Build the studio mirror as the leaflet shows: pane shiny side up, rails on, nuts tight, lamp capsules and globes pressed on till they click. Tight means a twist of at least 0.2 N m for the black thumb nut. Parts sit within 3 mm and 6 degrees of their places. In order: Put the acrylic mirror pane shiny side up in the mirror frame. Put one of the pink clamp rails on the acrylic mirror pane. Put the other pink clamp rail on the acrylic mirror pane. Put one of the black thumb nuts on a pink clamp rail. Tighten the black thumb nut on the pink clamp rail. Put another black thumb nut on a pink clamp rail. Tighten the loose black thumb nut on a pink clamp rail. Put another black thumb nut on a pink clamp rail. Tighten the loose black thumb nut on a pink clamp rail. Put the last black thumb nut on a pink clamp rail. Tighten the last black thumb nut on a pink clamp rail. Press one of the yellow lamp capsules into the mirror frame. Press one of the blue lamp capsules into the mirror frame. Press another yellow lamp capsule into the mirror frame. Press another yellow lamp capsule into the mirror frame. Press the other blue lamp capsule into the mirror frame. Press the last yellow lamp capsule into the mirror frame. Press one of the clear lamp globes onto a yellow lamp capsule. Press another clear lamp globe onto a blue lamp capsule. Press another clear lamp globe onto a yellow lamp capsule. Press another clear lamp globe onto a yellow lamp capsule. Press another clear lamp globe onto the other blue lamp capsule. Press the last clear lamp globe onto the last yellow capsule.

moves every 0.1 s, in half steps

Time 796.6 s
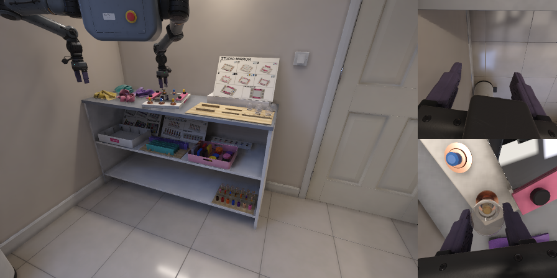C526 R405583669500600499452499412046e442483614 L284562597500600500586500448076e252461540

R499532502501498498500
R502520501501484498500
R500512500500468500500
R500506500500462500500
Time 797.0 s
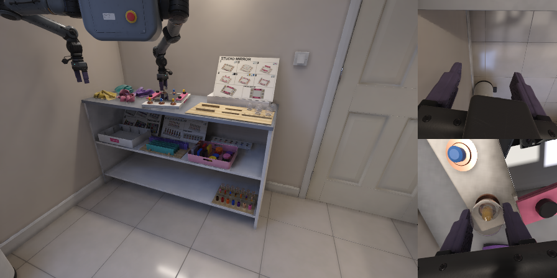C526 R404589669500600500467500406046e437486612 L285562597500600500586500448076e252461540

R498504499500462500500
R502502501500462500500
R500502500500466500500
R500502500500480500500
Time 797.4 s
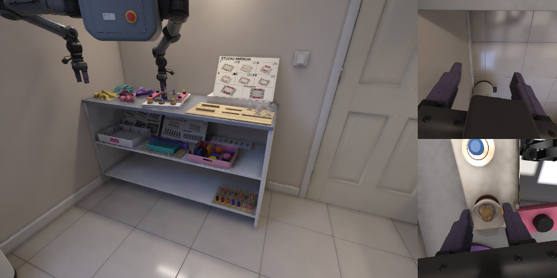C526 R404589669500600500493500400046e437486612 L284562597500600500586500448076e252461540

hold
R500500500500498500500
hold
hold
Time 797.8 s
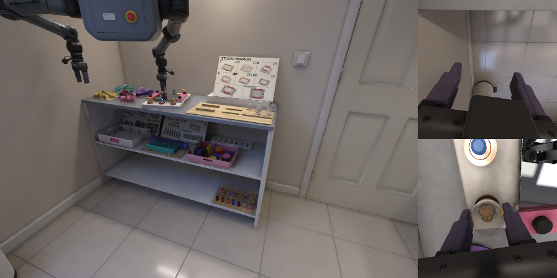C526 R404589669500600500495500400046e437486612 L284562597500600500586500448076e252461540

R500504500
R500510500
R500514500
R500516500
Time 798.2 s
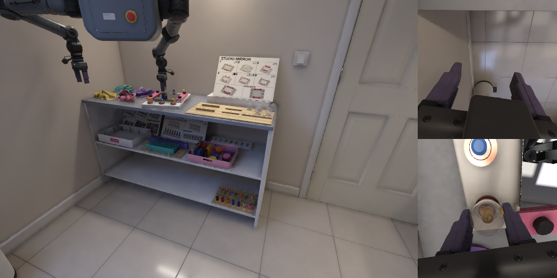C526 R405590669500600499495499400046e435487611 L285562598500600500586500448076e252461540

R498520499e492508494
R498524499e495510494
Re495514494
hold
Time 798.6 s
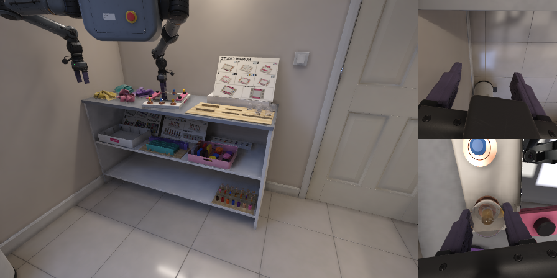C526 R404591669501600499494499400046e434487611 L285562597500600500586500448076e252461540

hold
hold
R500510500
R500504500
R500500500502500501500
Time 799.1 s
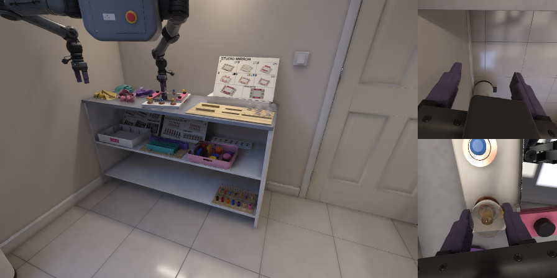C526 R404591669501600499494499400046e436486612 L285562597500600500586500448076e252462540

R499496502
hold
hold
hold
R499496502500500500510
